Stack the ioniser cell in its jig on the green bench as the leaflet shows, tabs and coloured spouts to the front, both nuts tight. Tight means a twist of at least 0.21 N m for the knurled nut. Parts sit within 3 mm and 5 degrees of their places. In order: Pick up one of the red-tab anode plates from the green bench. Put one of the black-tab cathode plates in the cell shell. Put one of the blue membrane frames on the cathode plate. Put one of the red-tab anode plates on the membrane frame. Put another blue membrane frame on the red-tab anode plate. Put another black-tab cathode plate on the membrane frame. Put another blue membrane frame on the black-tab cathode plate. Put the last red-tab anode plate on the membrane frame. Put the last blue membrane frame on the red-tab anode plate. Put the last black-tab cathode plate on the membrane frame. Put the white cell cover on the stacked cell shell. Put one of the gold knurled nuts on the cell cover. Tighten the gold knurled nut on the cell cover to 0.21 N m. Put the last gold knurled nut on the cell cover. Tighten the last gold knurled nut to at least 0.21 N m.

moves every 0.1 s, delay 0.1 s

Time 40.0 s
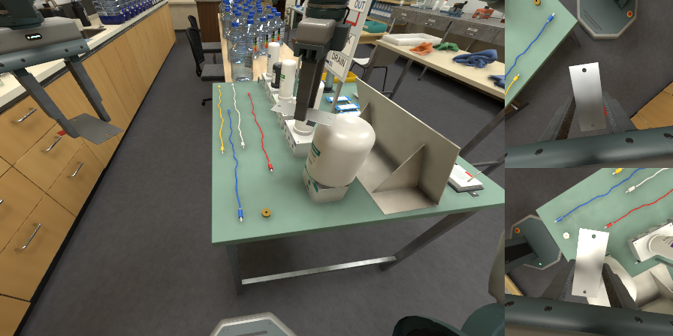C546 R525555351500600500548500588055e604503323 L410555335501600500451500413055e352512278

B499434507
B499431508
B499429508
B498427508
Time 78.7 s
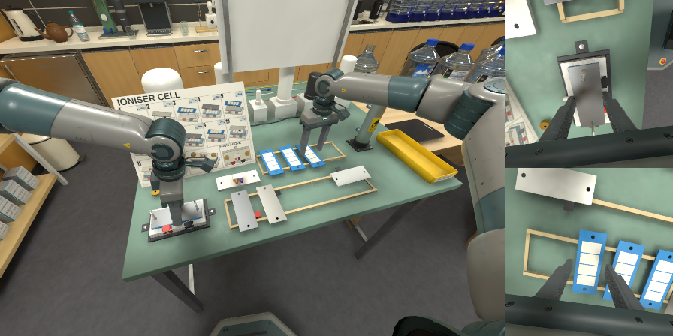C546 R553625396500600500406500465066e609545333 L440624324482598496529502404055e375526309

R500509500
hold
hold
hold
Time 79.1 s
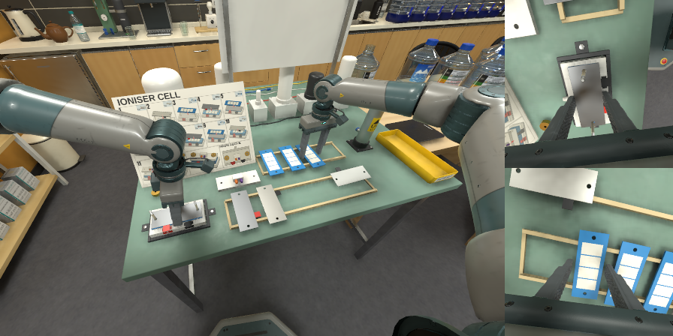C546 R553628396500600500406500465066e609547333 L440624325482598497529502404055e375526309

hold
L500499499500500500500
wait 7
R500499498500500500478 L500499499500500500511
hold
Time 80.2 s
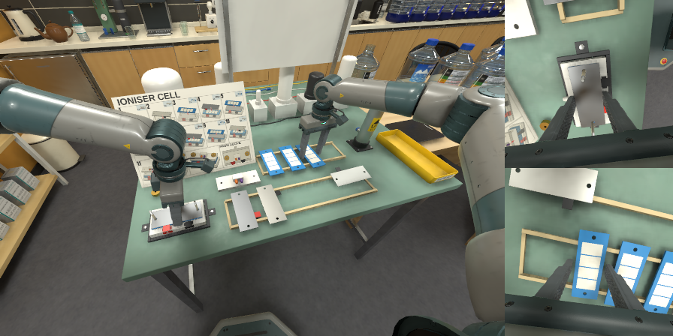C546 R553628396500600500406500465065e609547333 L440624324482598497528502404057e375526309

hold
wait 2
R499492499500501500500 L499495499
R499482499500503500500 L499487499
R495467497500508500500 L496473499500499499500
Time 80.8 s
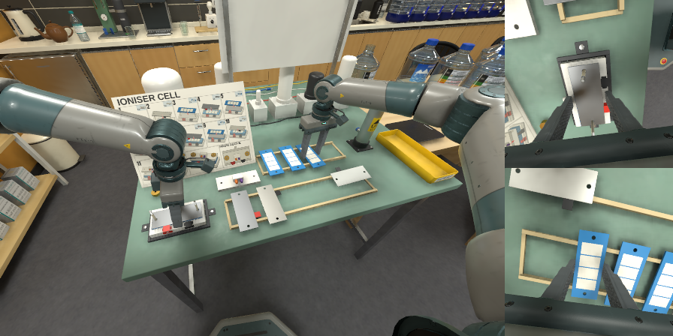C546 R553627396500600500406500465055e609546333 L440623324482598497528502404066e375526308

R490454493500514500500 L492458498501499498500
R480449487500520500500 L484447497501500497500
R468453479500524500500 L475442495501500496500e468473462
R455465471500526500500 L465442495500500496500e461476454
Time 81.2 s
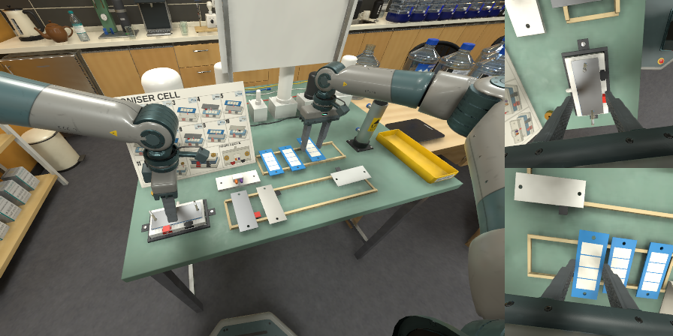C546 R551617395500600500403500476055e609542332 L438614324483599497529502404066e371521304

R445478465500526500500 L457444494500500495500e457481447
R438488460499525500500 L452447494500500496500
R434494458499525500500e469489514 L449449493501500496500
R433496456499524500500e465489515 L447451493501500496500
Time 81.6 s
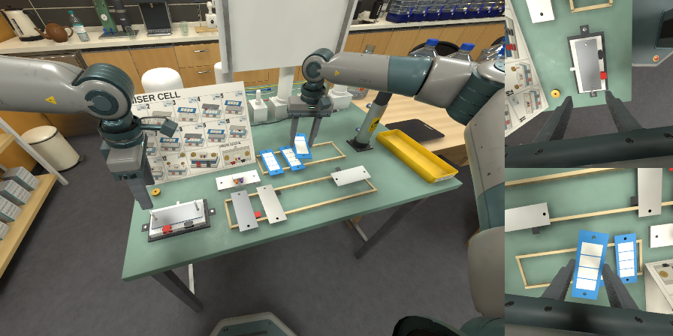C546 R534608384500600500400500506055e602535335 L425595323489599498529501404066e356513285

R433498456500524500500e460489516 L447451493501500496500
R433498456500524501500 L447451493500500496500
R432498456500525501500 L447451493500500497500
R433498456500525501500 L447451493500500497500
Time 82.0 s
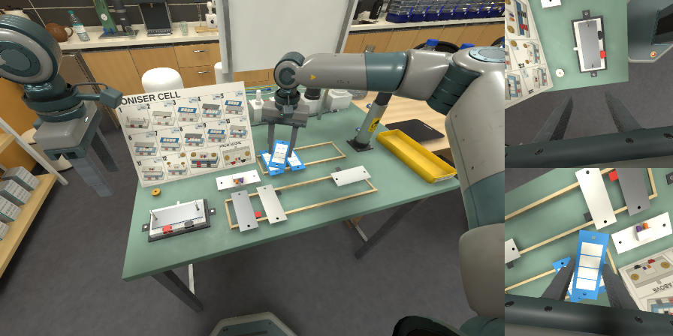C546 R514608371501600500405501531055e590532340 L409580321494600499529501404066e345514268

R433498456500524501500 L447451493501500497500
R433498456500524501500e444491512 L448452493501500497500e485503464
R433498457500524501500e442490510 L451454493500500497500
R434498457499524501500 L458460494500500498500
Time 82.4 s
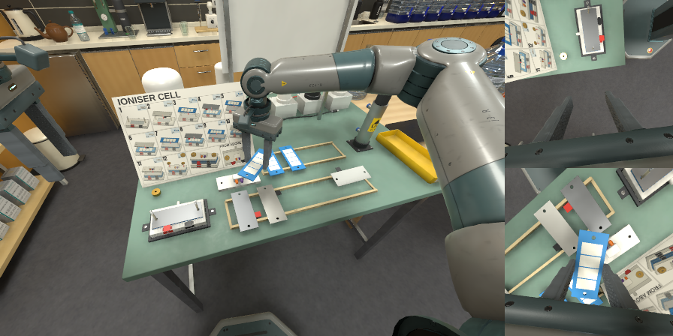C546 R493607358500600500416500554055e574529344 L393566319498600500529501404066e340516255

R434499457499524501500 L467468495500500498500
R434499457499525501500 L479478496
R434498456500525500500
R434498456500524500500
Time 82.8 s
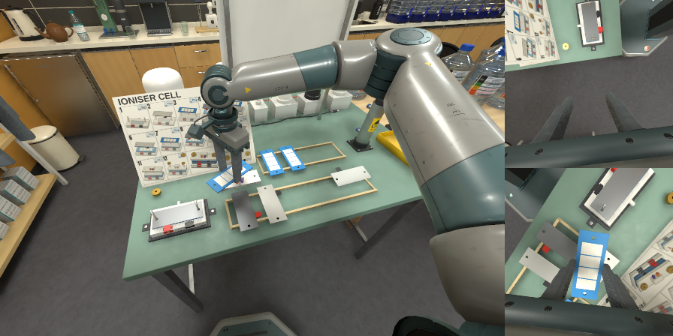C546 R476607347500600500430500571055e560527345 L383557318501600500529500404066e339516251

R434498456501524500500e429492492
R435499458500524501500e430493489
R438501459500525501500
R447505465500522501500
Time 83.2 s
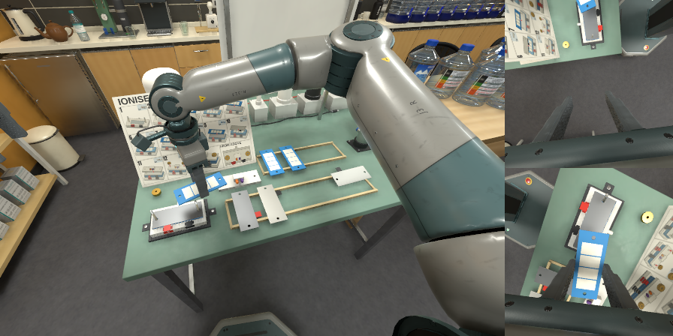C546 R456607334501600500450501587055e539525343 L382556318500600500529500404066e339516251

R461510473500518501500
R476510482500512501500
R488507490
hold
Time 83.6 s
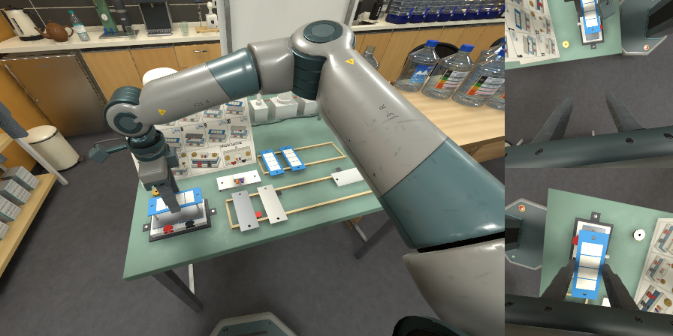C545 R442609325501600500470501595055e524525340 L382556318500600500529500404066e339516251

hold
hold
hold
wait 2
R503499500 L502498499
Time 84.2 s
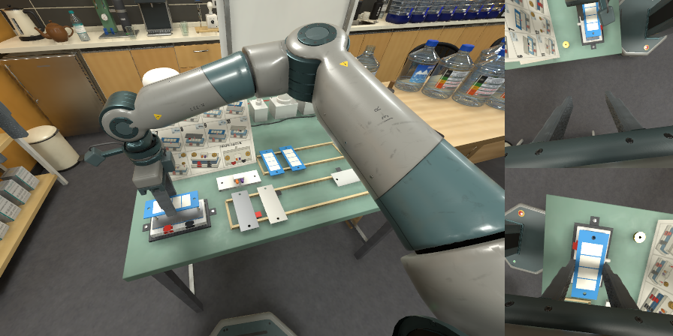C545 R440610324500600499472501596055e522525340 L382556318500600500529500404066e339516251

hold
hold
hold
hold
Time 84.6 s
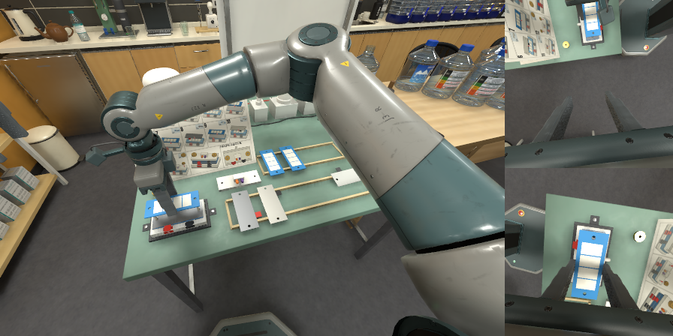C545 R441610324500600499472501596055e523525340 L382556318500600500529500404066e339516251

R501500499
R500501500501500500500
R500503500
R500505500
R501506500
R501507499
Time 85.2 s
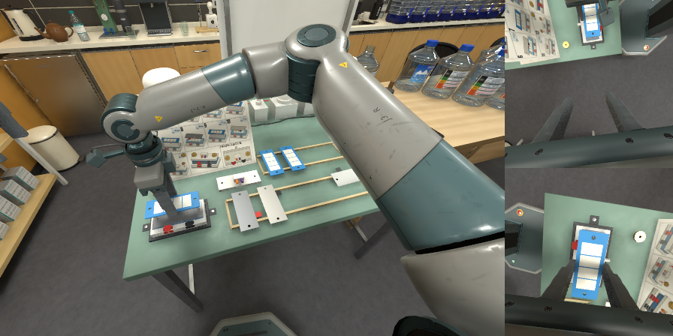C545 R440612325500600500472500596055e522526340 L382556318500600500529500404066e339516251

R501507499499500500500
R501506499495500499500
R501505500492500498500
R501505501490500497500
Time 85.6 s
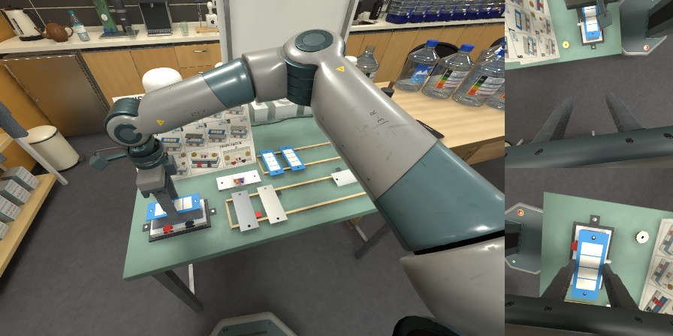C545 R440614325501600498472502596055e522528340 L382556318500600500529500404066e339516251

R501505502491500498500
R501506501
R501506501
R501507501501500500500
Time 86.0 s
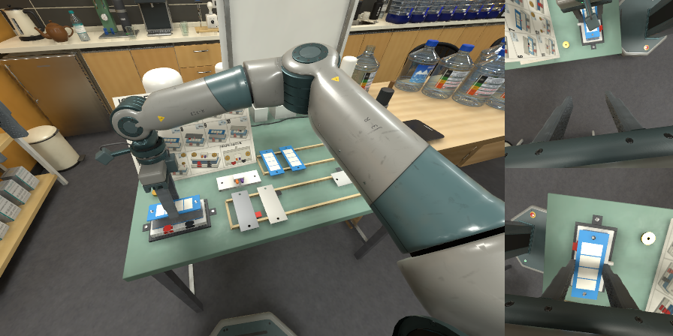C545 R440616325503599489472512595055e522533341 L382556318500600500529500404066e339516251

R501507500503500500500
R501507500506500501500
R501507499507500502500
R501506499508500503500
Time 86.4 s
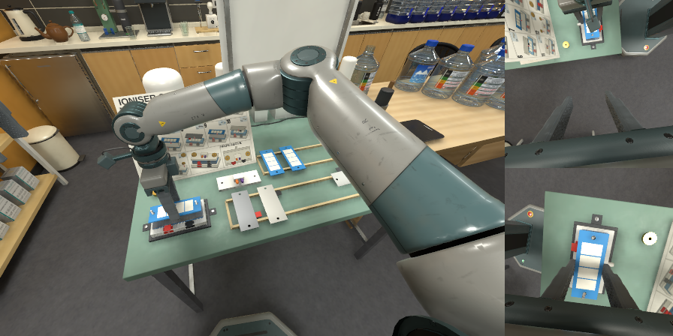C545 R440618325502600492472508596055e521533341 L382556318500600500529500404066e339516251

R501506499508500502500
R501506498506500502500
R502506498504500501500
R502507499
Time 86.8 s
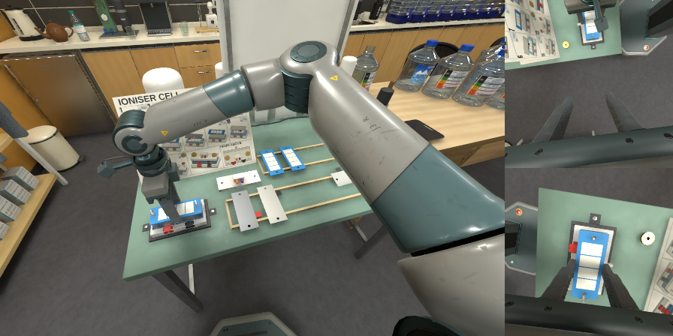C545 R440621325500600499472501596055e521532341 L382556318500600500529500404066e339516251

R502507499
R501507499
R501507499
R501506499
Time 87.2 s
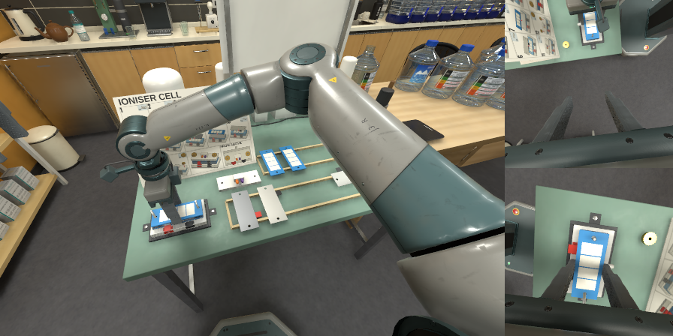C545 R440623325500600500472500596055e521533341 L382556318500600500529500404066e339516251

R501504499
hold
hold
R501500499501500500510
